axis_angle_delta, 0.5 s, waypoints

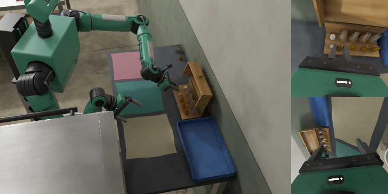R 528 -196 992, 68 24 -69, -60 -36 -71, 110. L 724 75 925, 72 22 -66, 27 -96 -2, 21. Base. Camera 750 -1061 2126, -12 65 -75, 99 17 0

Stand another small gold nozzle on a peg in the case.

right position: 0.0 0.0 0.0
left position: 2.3 -1.3 -1.5; rotation: -0.65 -0.55 -0.53 0.3; gripper: 1.8
base: 0.0 0.0 0.0
